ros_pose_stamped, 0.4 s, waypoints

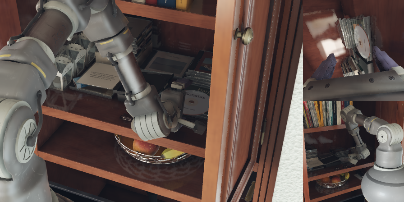R 627 -96 77, 94 0 -35, -35 0 -94, 94. Camera -405 -443 858, 75 32 -58, 39 -92 0
pose: {position: {x: 0.6265, y: -0.0963, z: 0.0774}, orientation: {x: -0.580, y: 0.579, z: -0.404, w: 0.405}}
gripper: {position: 0.0940}

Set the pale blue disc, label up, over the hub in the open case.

pose: {position: {x: 0.6581, y: -0.0961, z: 0.0625}, orientation: {x: -0.580, y: 0.580, z: -0.403, w: 0.405}}
